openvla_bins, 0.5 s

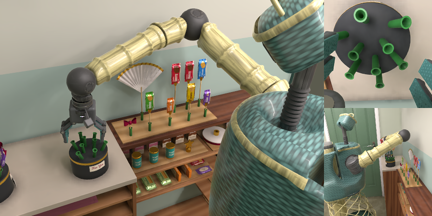R -269 101 1063, -12 78 61, -98 0 -19, 106. Camera 815, 4 -84 -54

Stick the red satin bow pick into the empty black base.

149 103 140 124 171 154 151
